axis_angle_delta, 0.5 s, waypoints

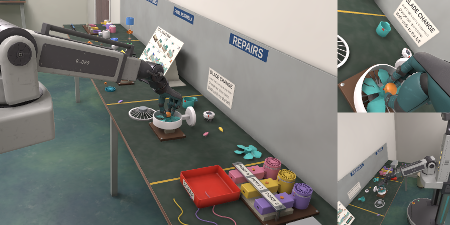R 659 91 86, -1 -2 -100, 100 8 -1, 17, tips 15 32 121, 24 63 123, 7 64 123, -8 28 65, -17 31 57. Base. Camera -156 -884 712, 58 69 -44, 78 -62 7

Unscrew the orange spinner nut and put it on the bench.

position: 0.1 -0.2 0.0; rotation: 0.02 0.00 1.00 55.0; gripper: 0.2; thumb: 0.1 1.1 -0.4; index: -0.1 -0.6 -0.1; middle: 0.0 -0.7 -0.2; ring: 0.0 0.0 -0.2; little: 0.1 0.0 0.1
base: 0.0 0.0 0.0
